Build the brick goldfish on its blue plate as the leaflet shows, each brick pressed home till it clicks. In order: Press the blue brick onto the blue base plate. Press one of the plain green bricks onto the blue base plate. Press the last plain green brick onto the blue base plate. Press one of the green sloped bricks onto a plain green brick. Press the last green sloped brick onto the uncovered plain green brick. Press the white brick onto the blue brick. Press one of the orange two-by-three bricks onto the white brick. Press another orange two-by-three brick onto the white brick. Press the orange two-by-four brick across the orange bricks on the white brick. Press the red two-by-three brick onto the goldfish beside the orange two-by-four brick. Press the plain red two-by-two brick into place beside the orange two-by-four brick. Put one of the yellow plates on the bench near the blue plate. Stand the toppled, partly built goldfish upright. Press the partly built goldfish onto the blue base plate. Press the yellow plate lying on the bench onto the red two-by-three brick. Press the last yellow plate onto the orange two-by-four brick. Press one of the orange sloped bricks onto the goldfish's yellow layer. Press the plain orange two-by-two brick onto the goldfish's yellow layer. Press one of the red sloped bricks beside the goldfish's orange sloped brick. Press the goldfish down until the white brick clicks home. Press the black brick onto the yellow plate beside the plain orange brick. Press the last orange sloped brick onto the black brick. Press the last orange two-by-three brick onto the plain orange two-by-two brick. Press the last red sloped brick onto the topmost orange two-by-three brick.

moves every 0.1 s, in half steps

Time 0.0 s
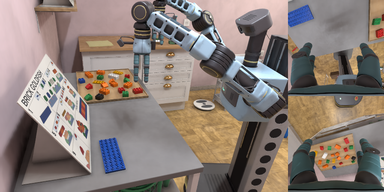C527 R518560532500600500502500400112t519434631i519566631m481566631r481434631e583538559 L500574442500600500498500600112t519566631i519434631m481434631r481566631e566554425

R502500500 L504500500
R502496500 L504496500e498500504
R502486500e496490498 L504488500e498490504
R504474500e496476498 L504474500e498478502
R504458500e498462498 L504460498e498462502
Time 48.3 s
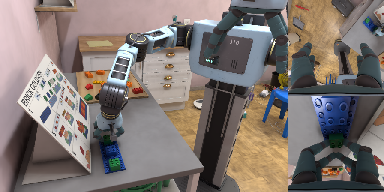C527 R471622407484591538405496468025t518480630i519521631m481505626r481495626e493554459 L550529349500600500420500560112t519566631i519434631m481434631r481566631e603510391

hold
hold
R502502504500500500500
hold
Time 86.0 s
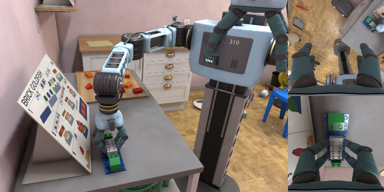C527 R477619388501600499594499534025t519480630i519521631m481521631r481480631e490554463 L550529350500600500420500560112t519566631i519434631m481434631r481566631e603509391

R500514502
R502508502
R502504502
R502502502
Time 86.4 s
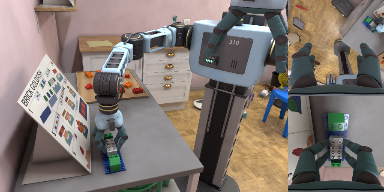C527 R477619388501600500594499534025t519480630i519521631m481521631r481480631e490554463 L550529349500600500420500560112t519566631i519434631m481434631r481566631e603510391

hold
R502502502
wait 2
Rt500511496i500483494m500483494r500517494
R502500502t500501500i500500499m500500499r500501500
Rt500498500i500502500m500502500r500498500
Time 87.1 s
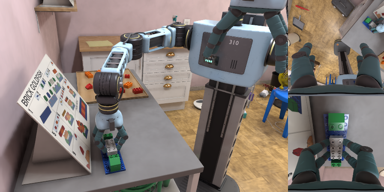C527 R477619388501600500594499534028t519479630i519523631m481523631r481479631e489554463 L550529349501600500420500560112t519566631i519434631m481434631r481566631e603509391

R502498502t500496500i500504500m500504500r500496500
R502490502t500492500i500507500m500507500r500492500
R502476504t500492500i500507500m500507500r500492500
R500448512500498500500i500504500m500505500r500495500
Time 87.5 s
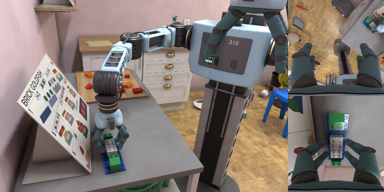C527 R477617388501600500594499534042t519471630i519529631m481529631r481471631e489553463 L550529349501600500420500560112t519566631i519434631m481434631r481566631e603509391

R497424528500496500500m500502500
R486414570500488500500
R476418615500482500500
R467436655500474500500t500500501
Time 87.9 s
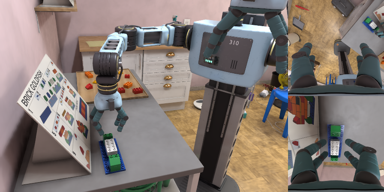C527 R474605398500600499592500539044t519470630i519530631m481530631r481470631e482548472 L550529349500600500420500560112t519566631i519434631m481434631r481566631e603509391

R462456679500470500500
R462476689502468498500
R462488691504468498500
R462498691504468498500
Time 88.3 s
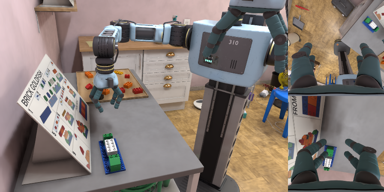C527 R468601426500600498584501554044t519470631i519530631m481530631r481470631e474546500 L549529349501600500420500560112t519566631i519434631m481434631r481566631e603509391

R462504691504468500500
R462512693504468500500
R462516693502468500500
R462520693502468500500
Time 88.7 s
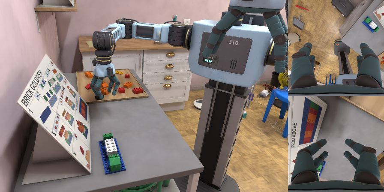C527 R461603455500600499574501567044t519470631i519530631m481530631r481470631e476548528 L549529349501600500420500560112t519566631i519434631m481434631r481566631e603509391

R462524691502468500500
R462528691504468500500
R464532687504468500500e590508619
R466536675502470500500e587510599 Le498500500
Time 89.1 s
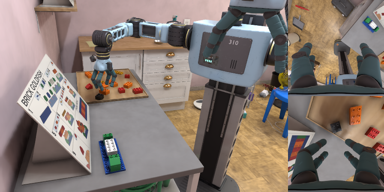C527 R455607484500600499562501579044t519470631i519530631m481530631r481470631e489549550 L550529349501600500420500560112t519566631i519434631m481434631r481566631e603510391

R471538655502474500500e578510579
R478538619502480500500
R485536584502486500500
R492524550
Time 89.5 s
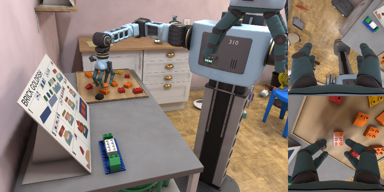C527 R451613502500600499553500585044t519470631i519530631m481530631r481470631e499550561 L550529349501600500420500560112t519566631i519434631m481434631r481566631e603510391

hold
hold
R502500504
hold
hold
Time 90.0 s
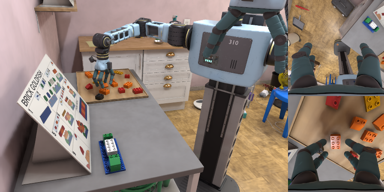C527 R451614504500600500552500585044t519470631i519530631m481530631r481470631e501550562 L549529349501600500420500560112t519566631i519434631m481434631r481566631e603510391

R502516500t500501500i500499500m500499500r500501500
R502532498t500505499i500493499m500493499r500507499
R502544498t500501500i500499500m500499500r500501500
R502546500t500506499i500493499m500493499r500508499
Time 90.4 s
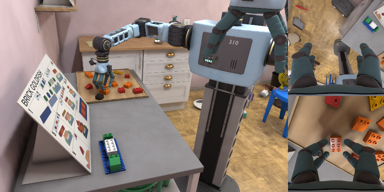C527 R451619504500600500552500585038t519472631i519527630m481527630r481474631e500550561 L549529349501600500420500560112t519566631i519434631m481434631r481566631e603510391

R502536500t500499501i500502501m500501501r500498501
R502522500t500499500
Ri500503501
R504504500m500502500r500498500
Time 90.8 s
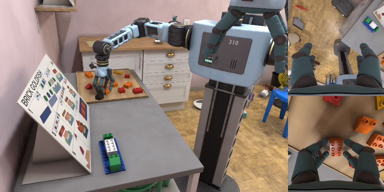C527 R450623504500600500552500585039t519472631i519528631m481527631r481472631e499550560 L549529349501600500420500560112t519566631i519434631m481434631r481566631e603509391

hold
hold
hold
Rt500506500i500494500m500494500r500506500
Rt500512500i500488500m500488500r500512500
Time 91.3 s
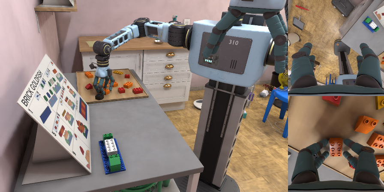C527 R451623504500600500552500585034t519475631i519525631m481526631r481475631e499550560 L549529349501600500420500560112t519566631i519434631m481434631r481566631e603510391

Rt500511500m500488500
Rt500504499i500491498m500492498r500508498
Rt500511495i500480491m500481492r500519492
Rt500519491i500469484m500470485r500530485
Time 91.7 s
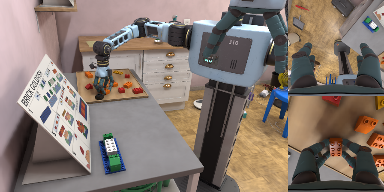C527 R451623504500600500552500585026t519479631i519521631m481521631r481479631e499550560 L549529349501600500420500560112t519566631i519434631m481434631r481566631e603510391

Rt500520491i500469484m500470485r500531484
Ri500470485r500530485
hold
hold
R502474496
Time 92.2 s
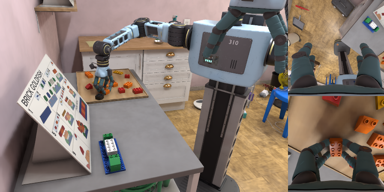C527 R451623504500600500552500585025t519479630i519521631m481521631r481479631e499550560 L549529349501600500420500560112t519566631i519434631m481434631r481566631e603510391

R504448486500502500500
R514424452500508500500
R525414413500514500500
R534420373500520500500
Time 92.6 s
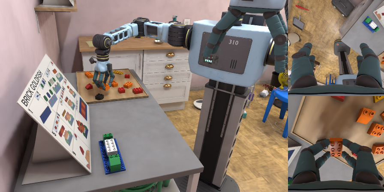C527 R452612496500600500556500583025t519480630i519521631m481521631r481479631e497549559 L550529349501600500420501560112t519566631i519434631m481434631r481566631e603510391

R539432347500524500500
R541448331500528500500
R544460323500530500500
R546468321500530500500e418490361
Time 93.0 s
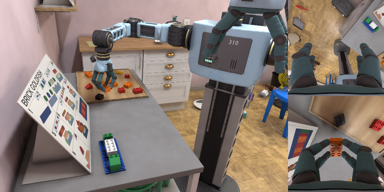C527 R458604470500600501567500574025t519480630i519521631m481521631r481479631e485549545 L549529349501600500420501560112t519566631i519434631m481434631r481566631e603509391

R548476321500530500500e429484350 Le500500498
R548482319498530500500
R546486319498530502500
R544490319498530502500
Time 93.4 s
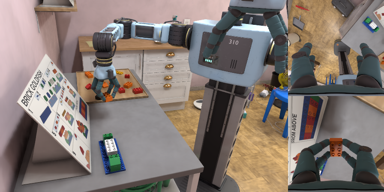C527 R464602442500600501578499562025t519480630i519521631m481521631r481479631e475546521 L549529349501600500420501560112t519566631i519434631m481434631r481566631e604509391

R546494319498530502500
R546498319498530500500
R546502319498530502500
R546506319496530502500
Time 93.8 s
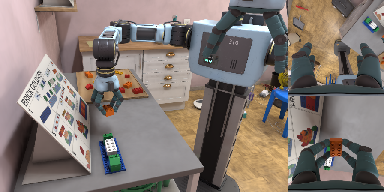C527 R471601415501600502587499549025t519480630i519521631m481521631r481479631e475545494 L549529349501600500420501560112t519566631i519434631m481434631r481566631e604509391

R546512321496528502500
R541516335496526502500
R537520355496524502500
R528522391498520502500
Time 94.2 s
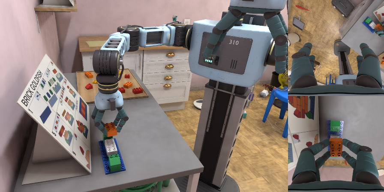C527 R477604389501600501593498537025t519480630i519521631m481521631r481479631e486547467 L549529349501600500420500560112t519566631i519434631m481434631r481566631e604509391

R520524425
R511518460498508504500
hold
R498504496
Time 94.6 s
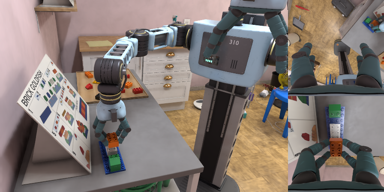C527 R479607382500600501595499532025t519480630i519521631m481521631r481479631e495549457 L550529349500600500420500560112t519566631i519434631m481434631r481566631e604509391

hold
hold
R502500502498500500500
Rt500518493m500470485
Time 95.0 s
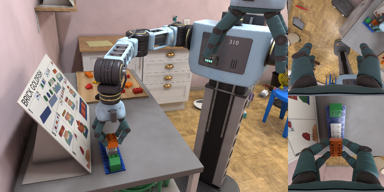C527 R479607381500600500595500532025t519480630i519521631m481521631r481479631e495549457 L550529349501600500420500560112t519566631i519434631m481434631r481566631e604509391

R502498504
hold
R502500504
R502514504498498498500
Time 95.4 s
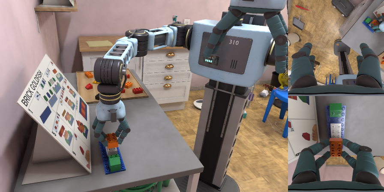C527 R479607382500600500595500532025t519480630i519521631m481521631r481479631e495549457 L550529349501600500420500560112t519566631i519434631m481434631r481566631e604509391

R502526506
R502532506498498496500
R500528504498500498500
hold
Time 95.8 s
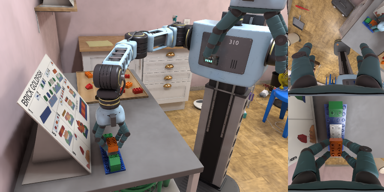C527 R479612382502600499594499533025t519480630i519521631m481521631r481479631e494551458 L550529349501600500420500560112t519566631i519434631m481434631r481566631e604509391

hold
hold
hold
R504502504
R504504504498500500500
